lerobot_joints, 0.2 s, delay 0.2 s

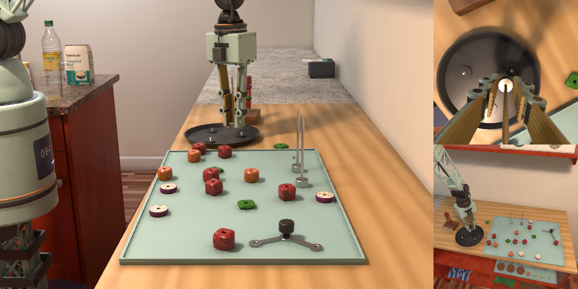R joints 0 36 118 -1 25 -49, 698 -1 942, 1 -1 -100, 78 -63 2, 27. Torso joints 159. Base. Camera 745 -1412 1308, -7 95 -30, 100 6 -3
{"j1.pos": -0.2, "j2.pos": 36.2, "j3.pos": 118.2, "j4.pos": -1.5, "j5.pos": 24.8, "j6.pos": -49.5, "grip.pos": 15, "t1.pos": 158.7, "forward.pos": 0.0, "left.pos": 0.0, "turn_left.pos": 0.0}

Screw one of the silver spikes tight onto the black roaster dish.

{"j1.pos": -5.7, "j2.pos": 34.3, "j3.pos": 123.7, "j4.pos": 0.2, "j5.pos": 21.9, "j6.pos": -60.6, "grip.pos": 0, "t1.pos": 158.7, "forward.pos": 0.0, "left.pos": 0.0, "turn_left.pos": 0.0}
